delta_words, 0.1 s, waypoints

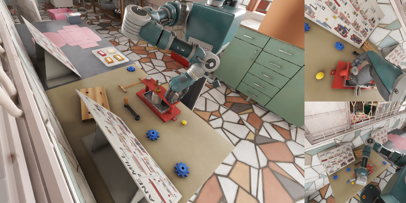R 158 472 496, -5 99 10, -93 -1 -37, 26, tips 14 24 125, 24 63 126, 6 67 125, -10 43 56, -22 42 51. Base. Camera 592, 8 71 70, 99 -11 0

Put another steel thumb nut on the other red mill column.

R away 1 ccw 14 open 12t500494500i500509500m500505500r500497503l501500500 B499499500
